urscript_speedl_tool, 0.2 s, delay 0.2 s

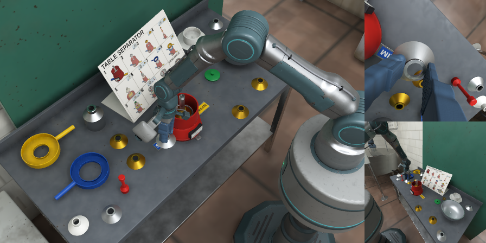R -73 1286 813, -9 98 -19, -36 -21 -91, 32. Base. Camera 1442, 0 82 57, 100 0 0

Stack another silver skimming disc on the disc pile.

speedl(in_tool([0.004, -0.124, -0.203, 0.00, 0.00, 0.00]), a=5)
rq_move(175)
set_base([0.000, 0.000, 0.00])
